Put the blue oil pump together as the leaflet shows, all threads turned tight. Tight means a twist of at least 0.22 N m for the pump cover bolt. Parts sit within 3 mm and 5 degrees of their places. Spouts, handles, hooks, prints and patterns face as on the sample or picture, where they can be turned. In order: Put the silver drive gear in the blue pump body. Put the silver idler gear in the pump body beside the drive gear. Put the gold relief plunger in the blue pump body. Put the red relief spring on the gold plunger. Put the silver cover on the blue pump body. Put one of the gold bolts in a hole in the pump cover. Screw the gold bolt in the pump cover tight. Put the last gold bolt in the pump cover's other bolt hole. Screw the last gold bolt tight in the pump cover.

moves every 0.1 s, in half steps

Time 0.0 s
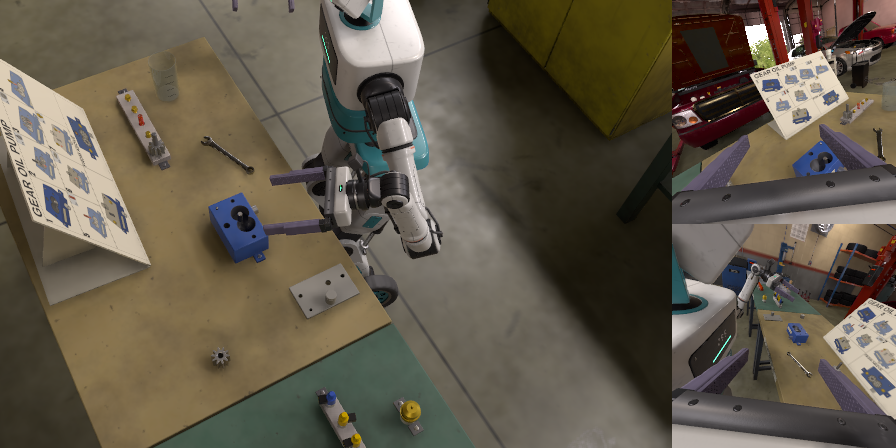C559 R477833604510543410402489484128e465873696 L486840466404527500504513599128e577891479

hold
R500494500 L500494500
R500480500e500480500 L500480500e500480500
R500464500e502464501 L500464500e500464503
R500456500e502456501 L500456500e502456501
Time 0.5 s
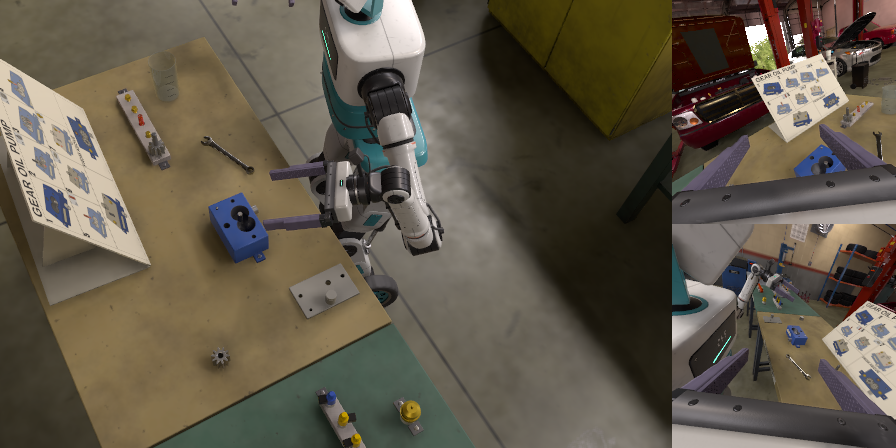C559 R476829604510543410402489484128e464868696 L486835466404527500504513599128e576886478

R500458500e500456500 L500458500e500458500
R500464500e502462501 L500464500e500462503
R500476500e503478500 L500476500e500476503
hold
hold
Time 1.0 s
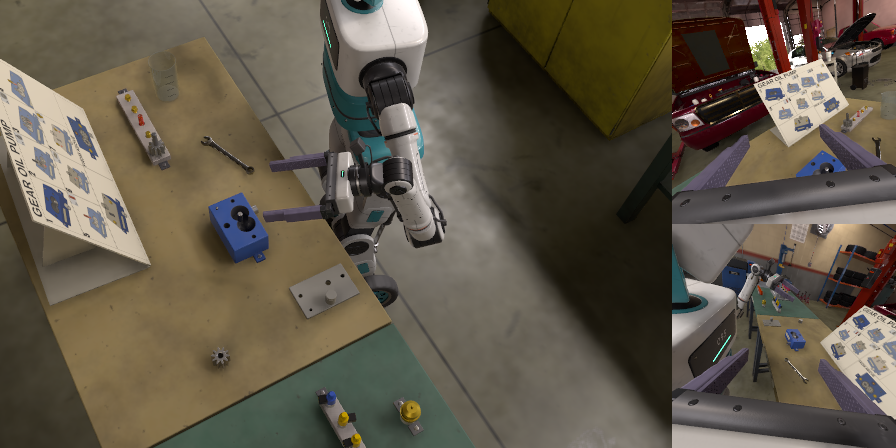C559 R477821605510543410402489484128e465860696 L486828466404527500504513599128e577879479

hold
hold
hold
B497500499
B488500495
B475500488
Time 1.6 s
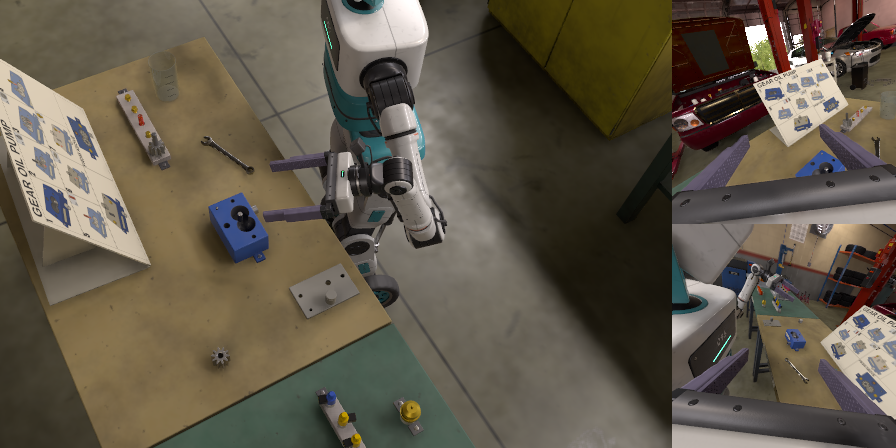C559 R478821605509543410402489485128e467860697 L487828466404528501505513599128e578879479

B461501482
B450501478
B444501475
L502500501 B441501474
B442502474
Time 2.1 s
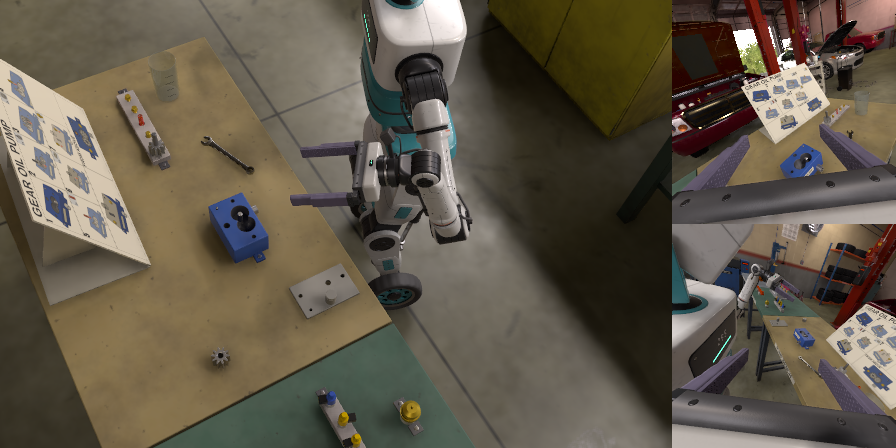C559 R506821617502543410401489493128e503860709 L503828478404527509513513598128e594879482

B447502476
B455501479
B466500484
B479500490
R496502499 L497502497 B493500497
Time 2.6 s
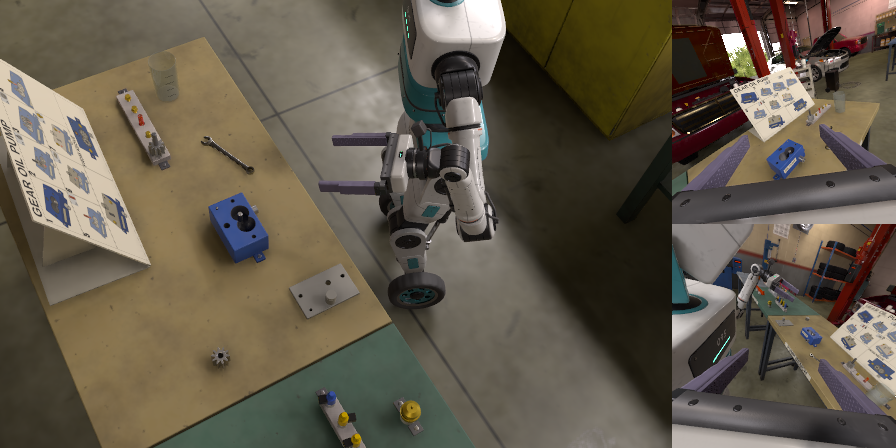C559 R530821624495543410401489500128e533860716 L517827486405527516520513597128e608879484

B500500505
B502500514
B500500523
B499500532
B499500540
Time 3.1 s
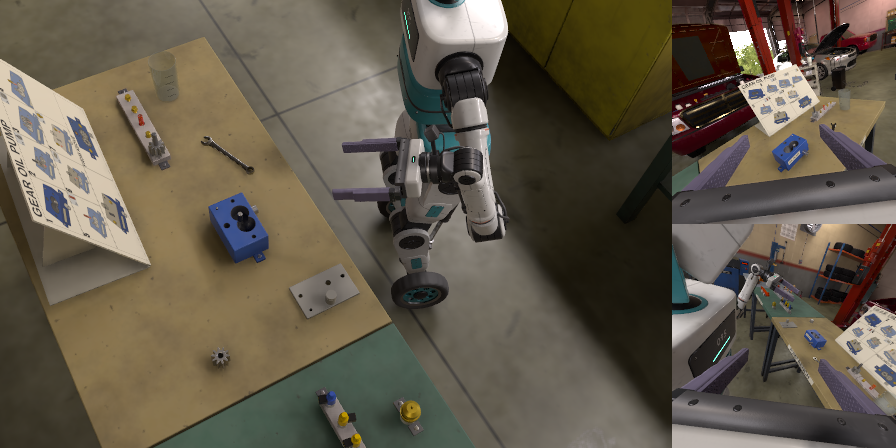C559 R528821619501543410401489494128e526860711 L525828480404527510514513598128e616879484

L501500498 B500500547
B500500554
R501500498 B500500561
B499500566
B499500571
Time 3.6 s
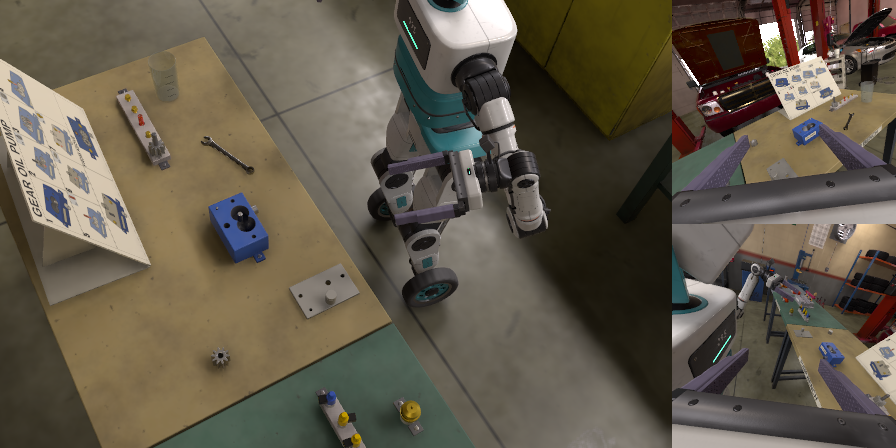C559 R528821602521543412405489472128e505860692 L555828465404527489492513599128e642879490

B500500575
L501500498 B500500577
R498500499 B500500579
L502500501 B500500580
B500500579
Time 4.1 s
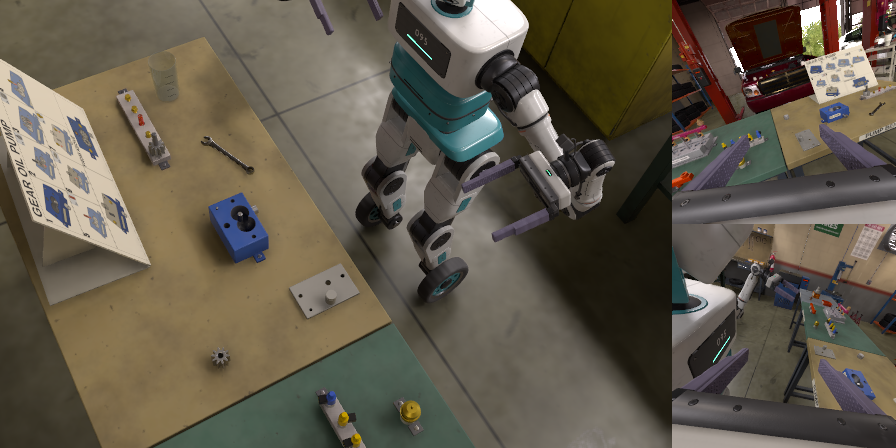C559 R533821580546543422417489445128e485860659 L600828457412527461463513592128e676879507

B500500578
B500500576
B500500572
B500500567
B500500563
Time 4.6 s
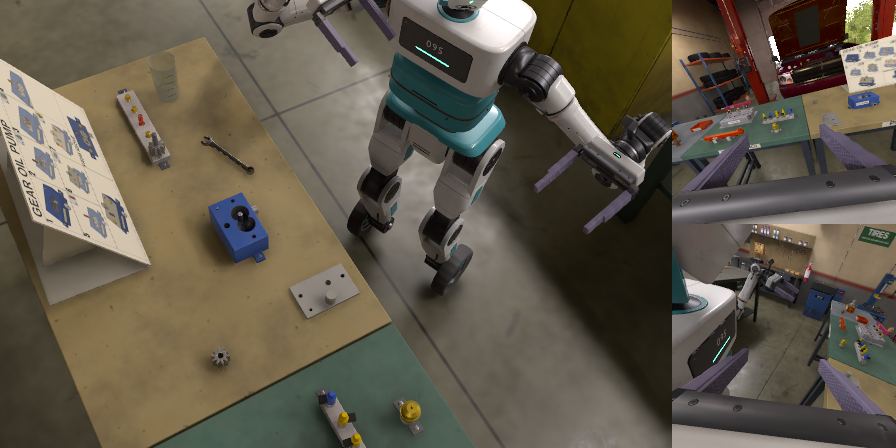C559 R544821561566543438436489424128e475860623 L643828462427527438439513578128e702879531

B500500557
L498500499 B500500550
B500500542
R499500502 B500500534
B500500525
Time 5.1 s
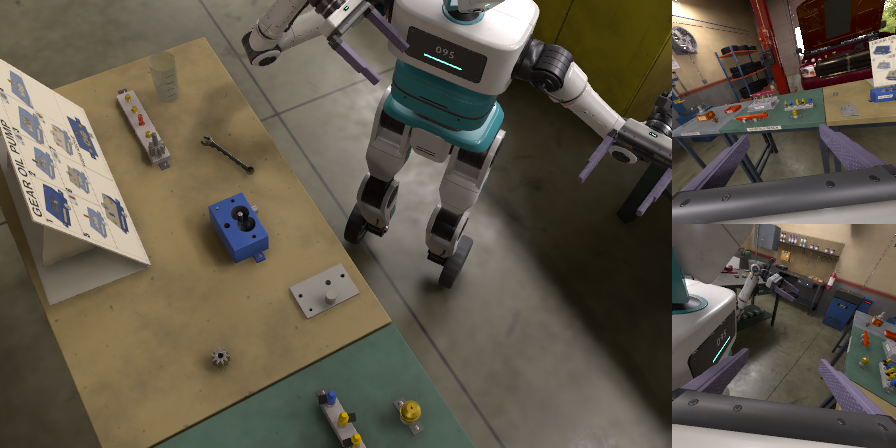C559 R554821551576543451451489414128e475860599 L668828472439527425425513565128e714879550

L497500500 B500500517
R499500502 L496500499 B500500508
B504500496
B515500481
B529499466
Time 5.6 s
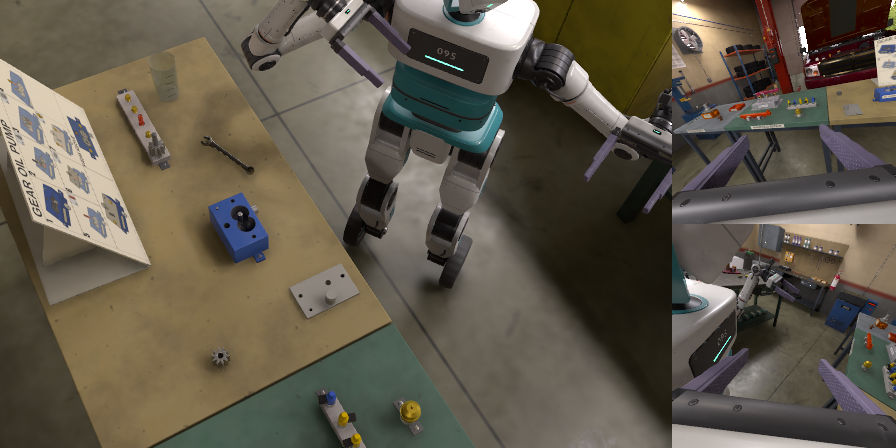C559 R554821549576543452452489413128e474860596 L668827471440527425425513565128e713879549

R495502493 L494502492 B542498452
B551497442
R496500499 B556497435
B558497432
L498500499 B556497434
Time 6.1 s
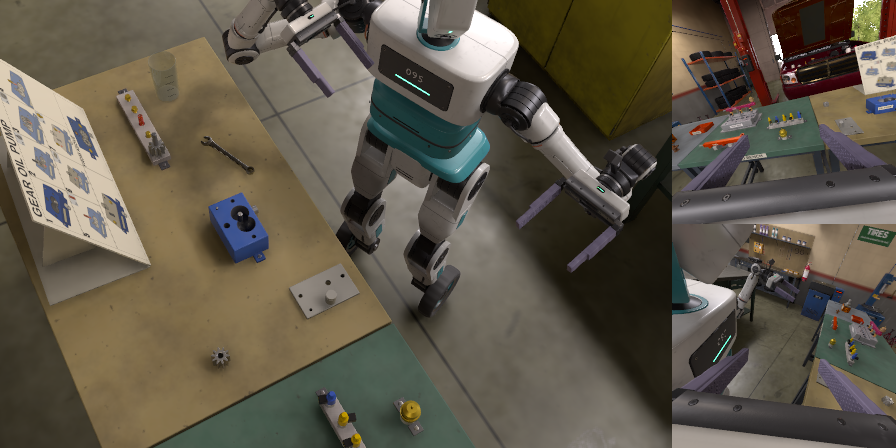C559 R530821538565543438435489425128e460860602 L626828438426528438439513578128e683878502

B551497440
B543497450
L505498504 B532498462
B519499477
L507498504
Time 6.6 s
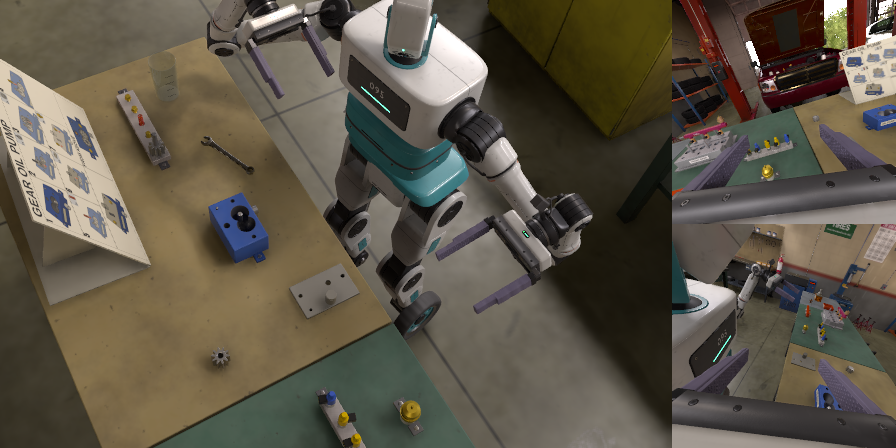C559 R505821533552543426422489438128e450860608 L580828416416528454456513589128e653878471

R507498501
L506498502
hold
R496502499
hold
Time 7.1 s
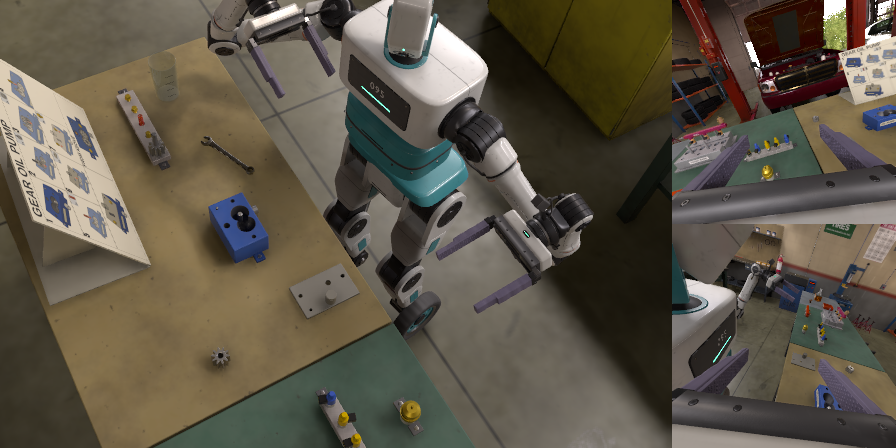C559 R505821533552543426422489439128e450860608 L580828416416527454456513589128e653879471

hold
hold
R487504500502506501500
R472506499502512501500
R455510500504520501500
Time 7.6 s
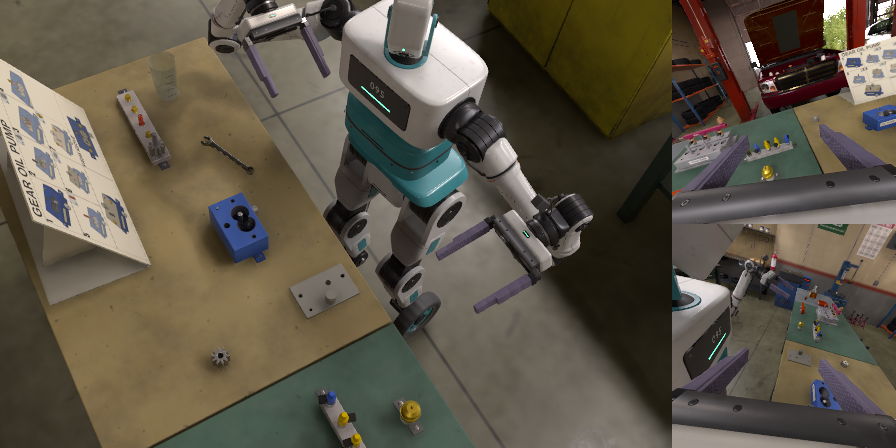C559 R501822533547544423418489444128e451860610 L580828416415527454456513589128e653879471

R439516500507526501500
R428520501507530501500
R422520501507534501500
R421520503507536501500
R421520503507536501460
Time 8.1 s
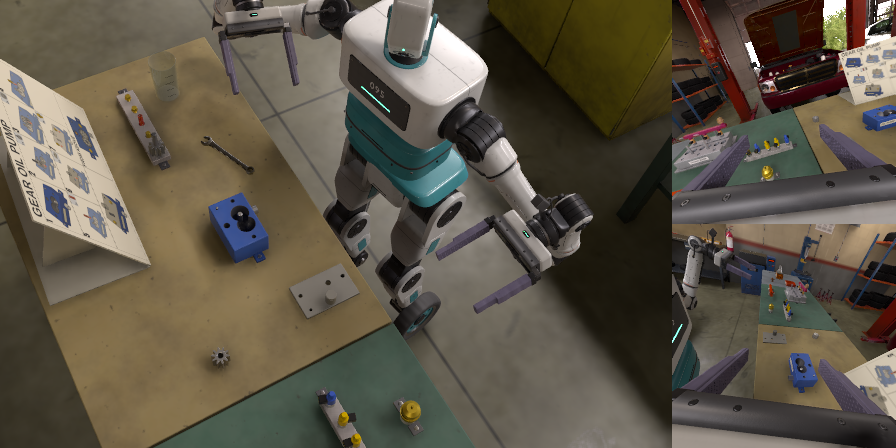C559 R480827534522550416405492471128e453860623 L580828416415527454456513589128e653879471

R421522506507536501460
R421524506507536501460e509500532
R423524507508534499500
R423526510507534498460
R423528510507536498460
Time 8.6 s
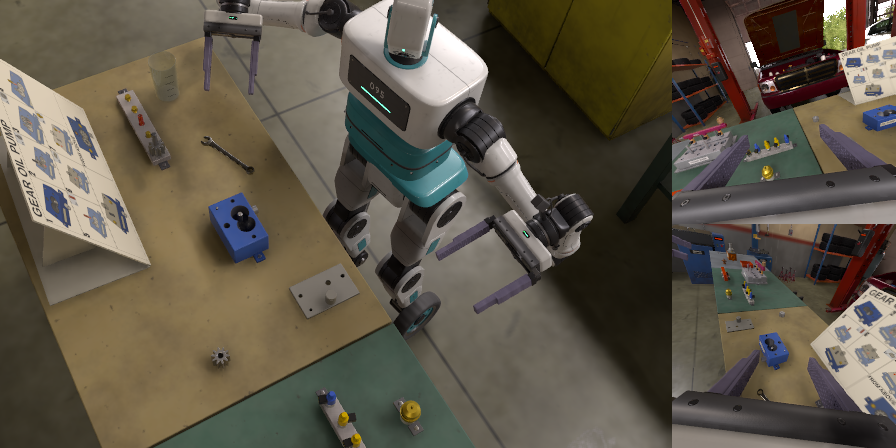C559 R460833536497555417400494500088e456860632 L580828416415527454456513589128e653879471

R424528511507536498460
R427530511507536498463
R427534511508536497500
R429536512507534495500e506500511
R430538511505534497500e506504508
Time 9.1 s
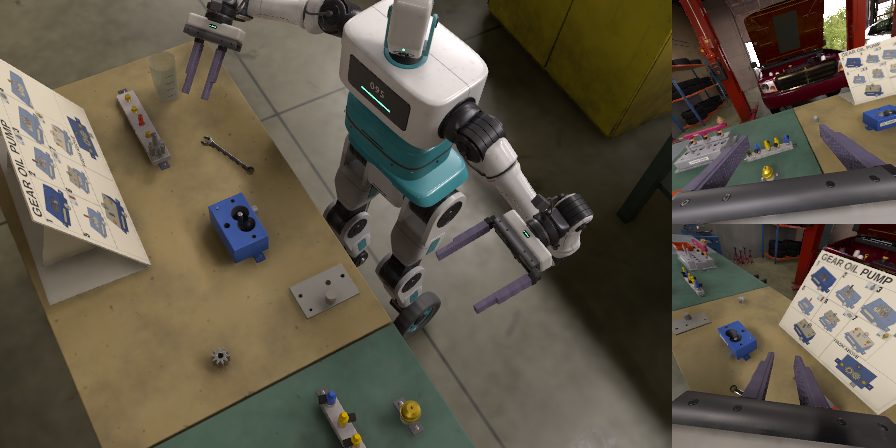C559 R438843540470561427407497536036e458859638 L580828416415527454456513589128e653879471

R434542509505536497500e503504505
R437546509505536497500
R441552507505534494500
R446556504505534494500
R453560499505536494500
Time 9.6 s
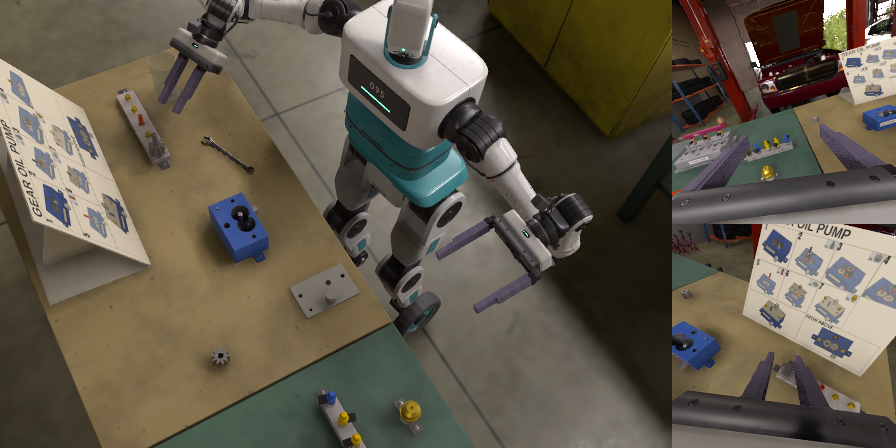C559 R423856542453567442421499562036e459861638 L580828416416527454456513589128e653879471

R459560496502534494500
R466560494501526496500
R474560491503518497500
R482546490501510498500
R489530491
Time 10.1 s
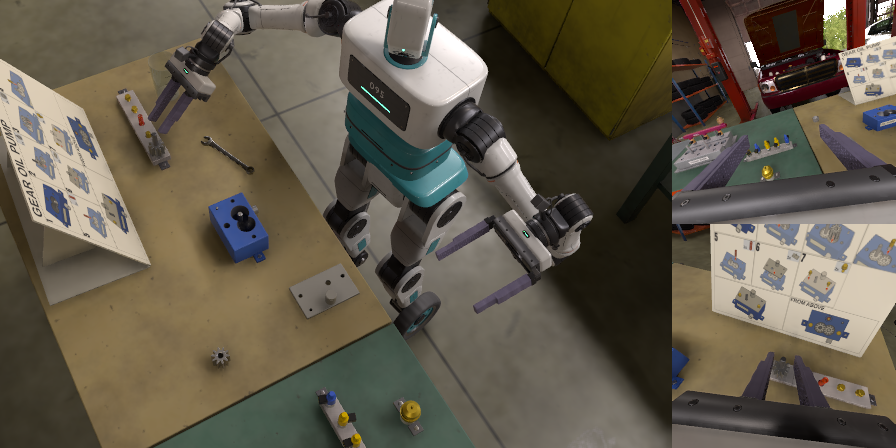C559 R414873540444570455437500578036e459867633 L580828416416528454456513589128e653879471

R495516496
hold
hold
hold
R495516496
R492532493
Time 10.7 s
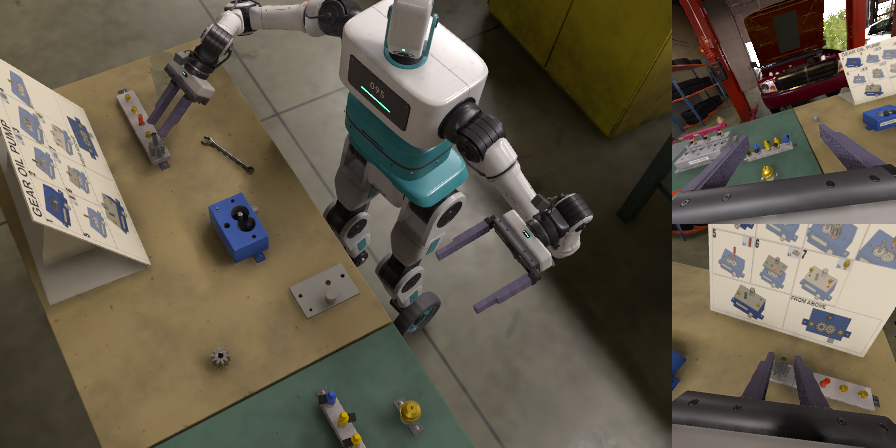C559 R413875539444569454437500577036e460868634 L580828416416527454456513589128e653879471

R491536492
R491532492
R492526493
R494520495
hold
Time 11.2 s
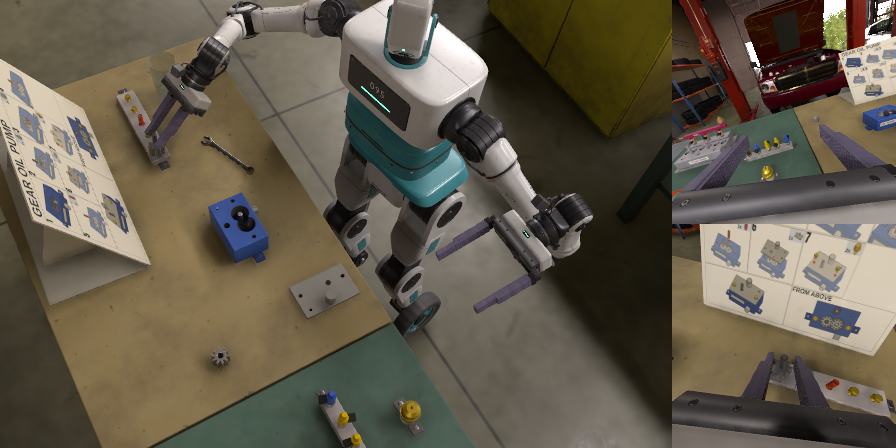C559 R411883538444570454437500577036e461871634 L580828416416527454456513589128e653879471

R498504499
hold
R500500500500500500464
hold
hold
hold
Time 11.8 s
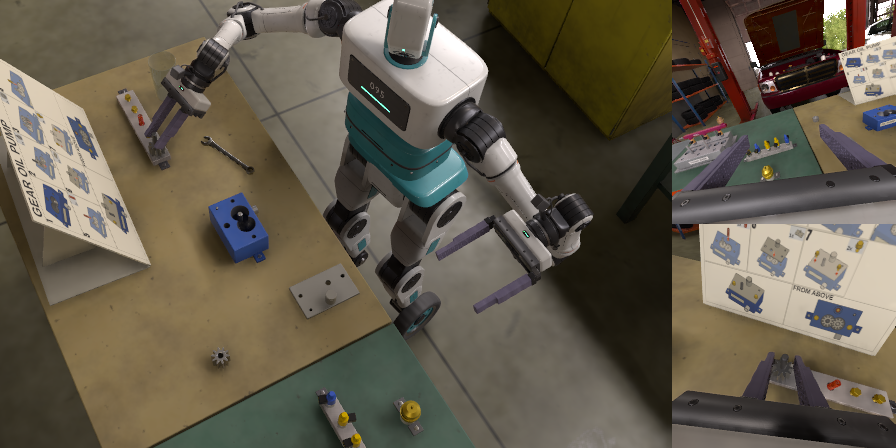C559 R411884537444570454437500577035e461871634 L580828416416527454456513589128e653879471

hold
hold
hold
hold
R500488500
R500474500500498500500
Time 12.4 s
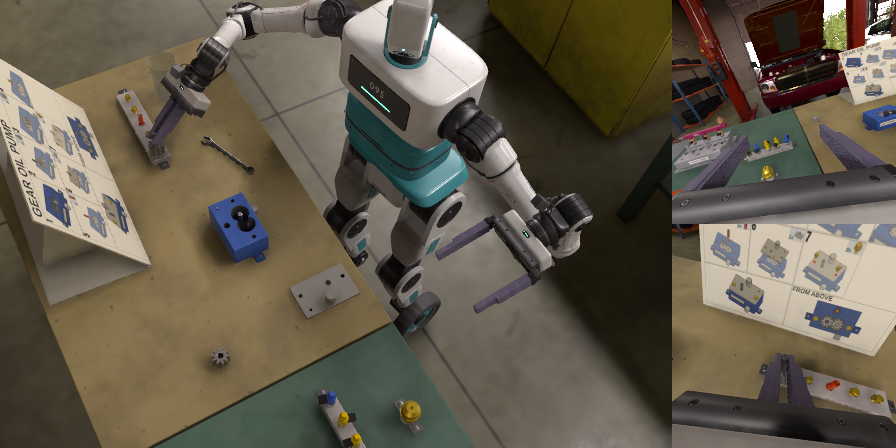C559 R411882537445570454437500577010e461871634 L580828416416527454456513589128e653879471

R505462497499496502500
R512456489499494502500
R530452471500490500500
R549450452500486500500
R565456440500484500500
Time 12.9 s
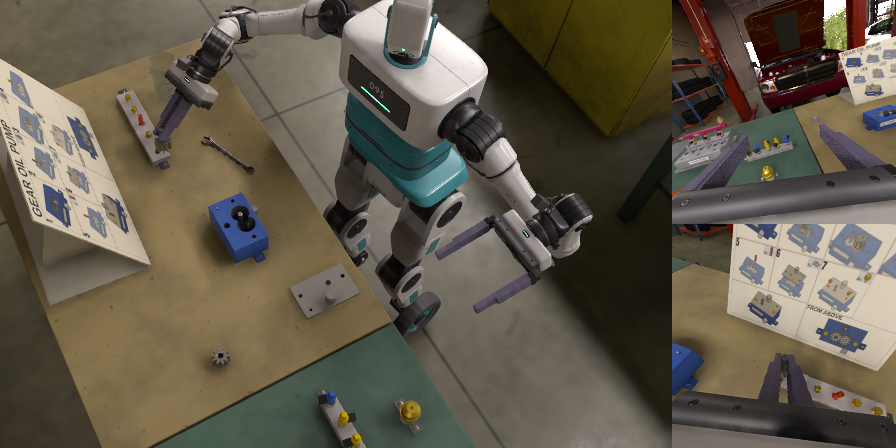C559 R419870530449569449430500571010e457868626 L580828416416527454456513589128e653879471

R574464432500482500500
R576472428500480500500
R576478428500482500500e493504420
R577484429498482499500
R578486428497482500500e497488434
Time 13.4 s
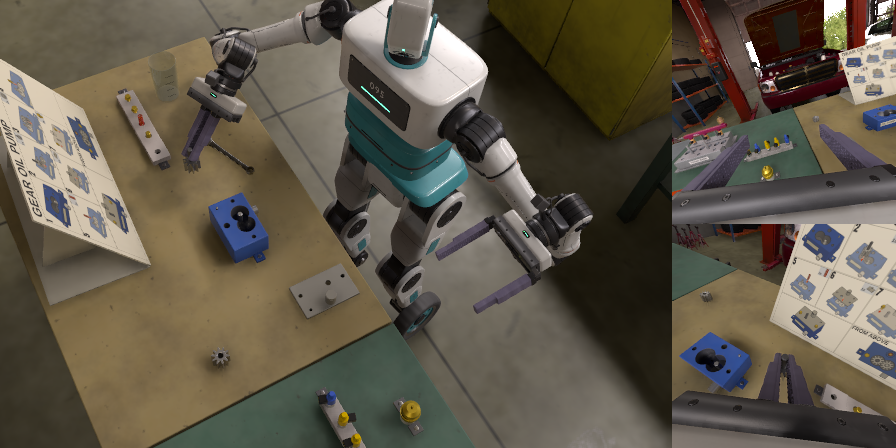C559 R438864511457570442419500559010e453868604 L580828416416528454456513589128e653879471

R578488428497482500500e494476442
R578490428498482499500
R578494428500480500500
R580496429500480500500
R576500431498482499500
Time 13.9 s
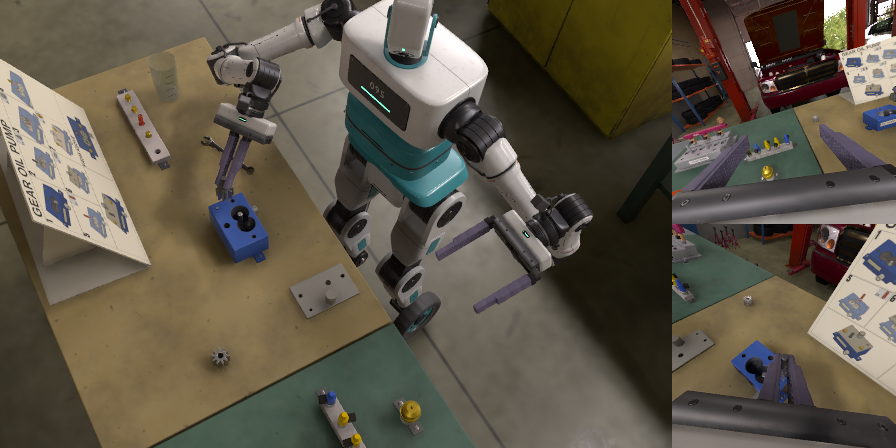C559 R461862489469569435410500543010e454863585 L580828416416528454456513589128e653879471

R572506435498484499500
R557516449500488500500
R537524466
R519526484
R505524497498498499500
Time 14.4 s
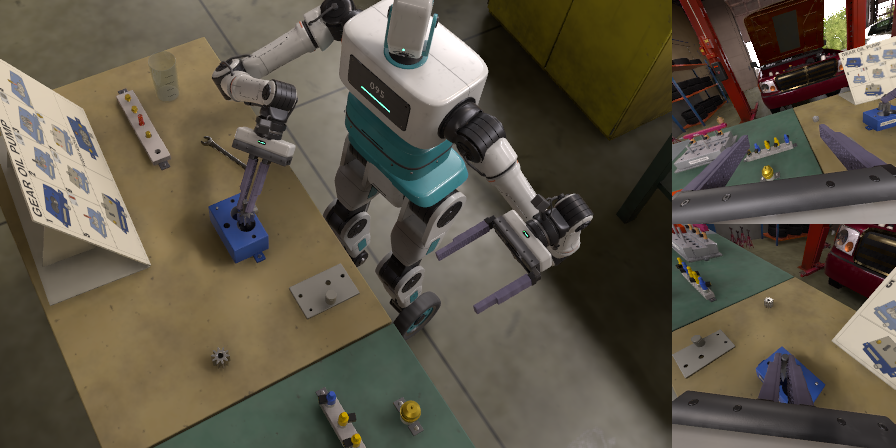C559 R472867478474569433407500537010e458865575 L580828416416528454456513589128e653879471

R499516502
hold
hold
hold
R500500500
R501504498500502500500
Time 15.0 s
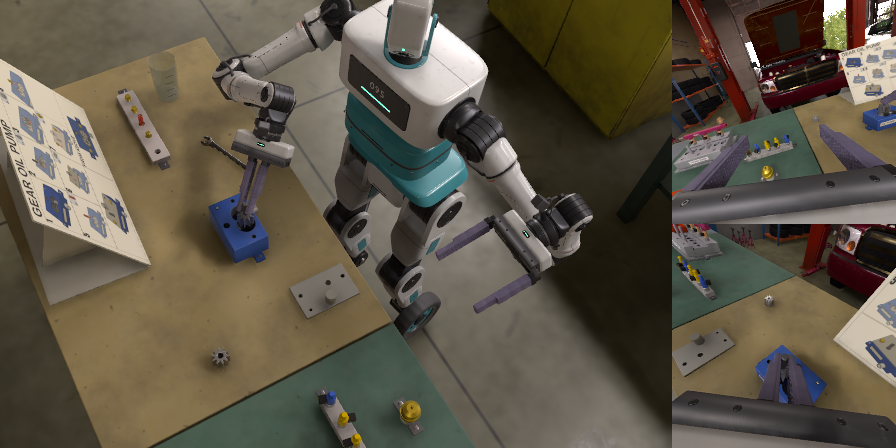C559 R472869479475569433407500536010e458866576 L580828416416527454456513589128e653879471

R500508497
R498510499
R500512500
R502510501
R502510501
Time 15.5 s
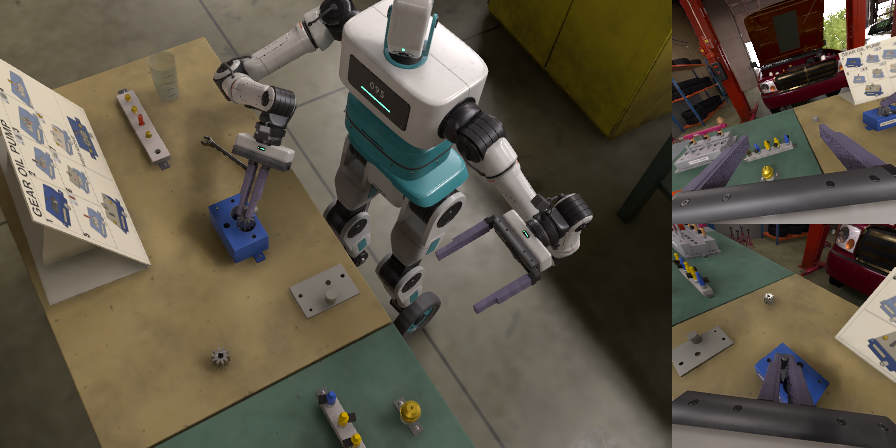C559 R472872478474569433407500537010e459868577 L580828416416527454456513589128e653879471

R500510500
R500510500
R500510500
R500510500
R500510500
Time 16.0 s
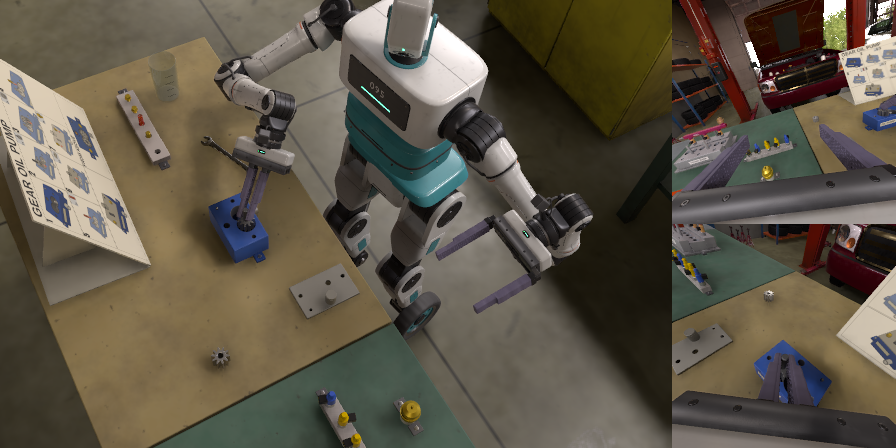C559 R472875478474569433407500537010e459869578 L580828416416527454456513589128e653879471

R500510500
R500510500
R500510500
R500510500
R500510500
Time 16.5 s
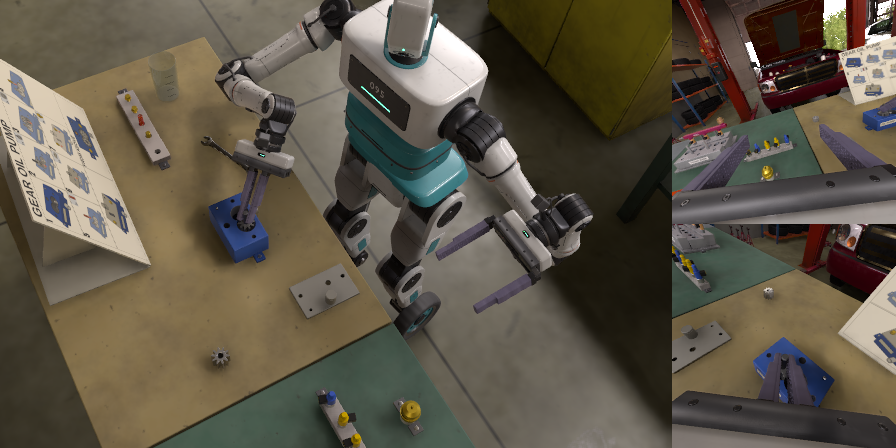C559 R472878478474569433407501537010e459871580 L580828416416527454456513589128e653879471

R500510500
R500512500
R498512499
R500506500
R500504500
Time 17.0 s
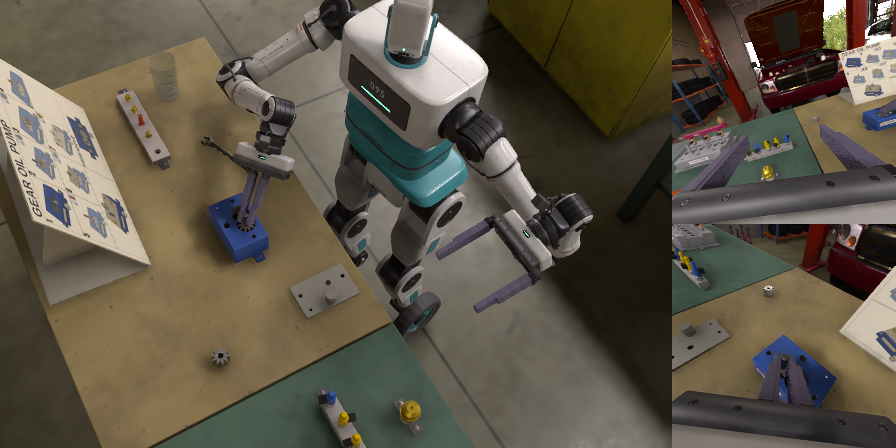C559 R472880478474569433407500537010e460872581 L580828416416527454456513589128e653879471

hold
hold
R500500500500500500500
hold
hold
hold
R500500500500500500513
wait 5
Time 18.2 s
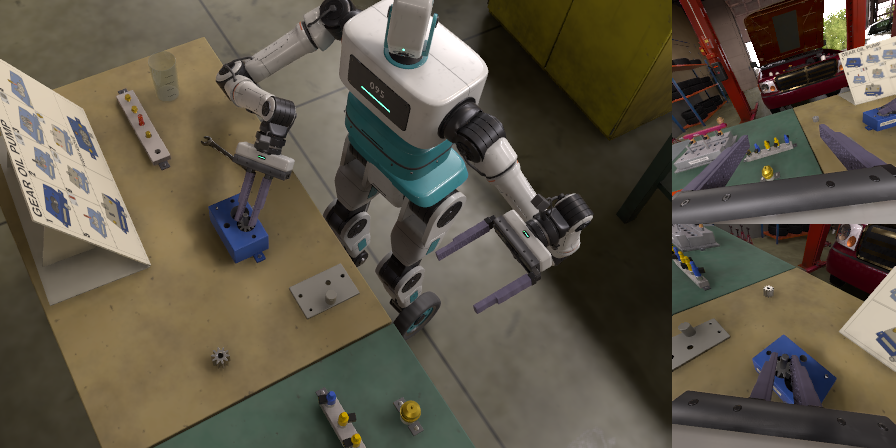C559 R472880478474569433407500537023e460872581 L580828416416527454456513589128e653879471

R500486500 L483502498
R500468500 L464506496
R494454500500504500500 L443514493
R482446503502510501500 L426522491
R454450513502516501500e480458499 L411528489
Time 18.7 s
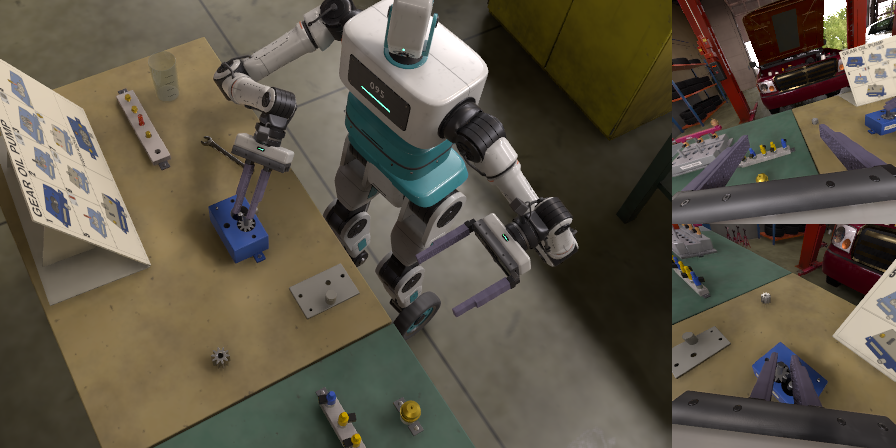C559 R470871479471569434408500540023e458867577 L568831415416528454456513589128e653877470

R432460523500520500500e473452519 L411530489
R450478518500514500500e481470518 L443520496e488500487
R483494507500506500500 L482506500e474518488
Le466526487
Le464526487
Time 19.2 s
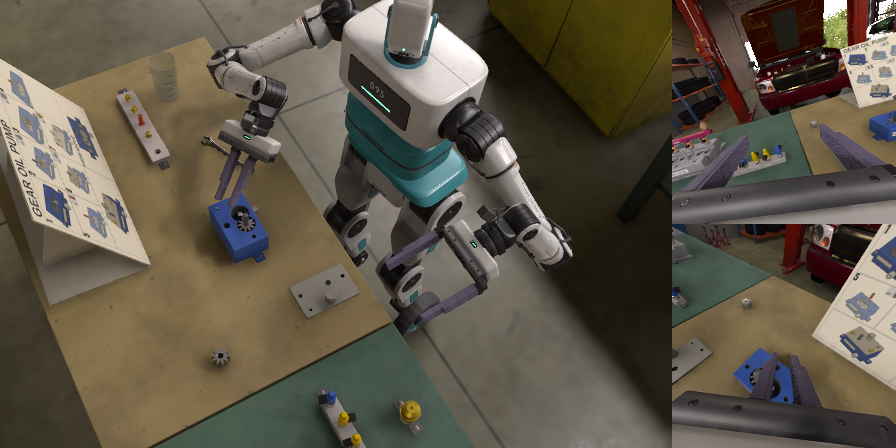C559 R461865482465569437413500549023e455860579 L556835414416527454456513589128e648879467

Le461524487
R477498512500506500503 L476508498500500500460e468516488
R438494531500518500500 L437522493500500500460
R411494550500526500500 L410534491500500500460
R407496562500528500500 L403536490
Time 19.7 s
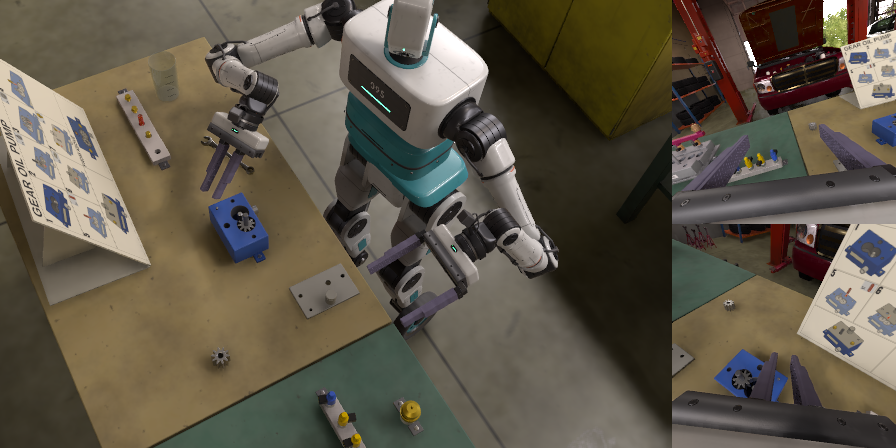C559 R449865489458569442419500559025e453860585 L544839413416528454456513589117e641881463

R413502570500528500500e481488565 L404536489500500500460
R419506575500528500500e481480571 L404538489500500500469
R425508581500528500500e488488569 L404540489501498498500e449494464
R431512583500528500500 L405544487508494494500e434488457
R437516588500528500500 L405546487512492489500
